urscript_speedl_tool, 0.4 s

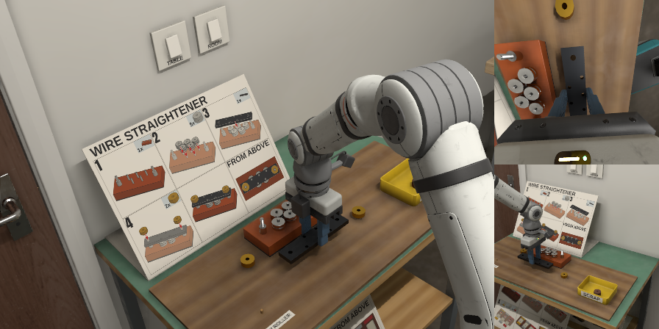R 63 768 832, 0 100 1, 65 1 -76, 36. Camera 825, -6 57 82, 100 10 0

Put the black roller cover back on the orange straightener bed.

speedl(in_tool([0.015, -0.125, -0.108, 0.00, 0.00, 0.00]), a=5)
rq_move(191)
